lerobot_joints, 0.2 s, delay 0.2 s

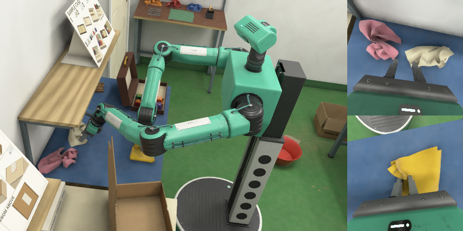R joints 89 4 -119 90 -92 58 -94, 509 72 794, 0 5 -100, -2 100 5, 17. L joints 80 22 -98 71 54 -57 63, 805 122 863, 55 0 -84, 1 -100 0, 41. Torso joints 645. Base. Camera 417 1350 2007, -3 -79 -61, -99 -6 13
{"right_j1.pos": 88.6, "right_j2.pos": 4.1, "right_j3.pos": -119.2, "right_j4.pos": 90.5, "right_j5.pos": -91.9, "right_j6.pos": 57.6, "right_j7.pos": -93.7, "right_grip.pos": 16, "left_j1.pos": 79.5, "left_j2.pos": 22.2, "left_j3.pos": -97.8, "left_j4.pos": 70.8, "left_j5.pos": 54.1, "left_j6.pos": -56.8, "left_j7.pos": 63.2, "left_grip.pos": 37, "t1.pos": 644.8, "forward.pos": 0.0, "left.pos": 0.0, "turn_left.pos": 0.0}

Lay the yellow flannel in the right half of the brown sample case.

{"right_j1.pos": 88.2, "right_j2.pos": 3.4, "right_j3.pos": -119.1, "right_j4.pos": 89.7, "right_j5.pos": -91.9, "right_j6.pos": 57.7, "right_j7.pos": -93.7, "right_grip.pos": 9, "left_j1.pos": 79.5, "left_j2.pos": 22.2, "left_j3.pos": -97.8, "left_j4.pos": 70.7, "left_j5.pos": 54.2, "left_j6.pos": -56.7, "left_j7.pos": 63.1, "left_grip.pos": 37, "t1.pos": 644.6, "forward.pos": 0.0, "left.pos": 0.0, "turn_left.pos": 0.0}
